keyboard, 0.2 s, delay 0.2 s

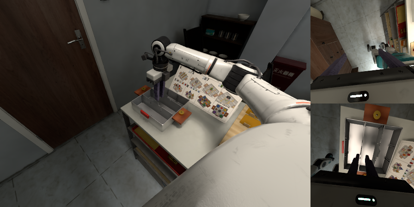R 21 441 500, -1 100 0, 69 0 73, 24. L -396 77 -73, 0 100 0, 82 0 57, 128. Base. Head -34 45. Camera 573, 0 70 71, 100 0 0

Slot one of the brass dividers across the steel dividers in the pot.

R> d45 r3 s15
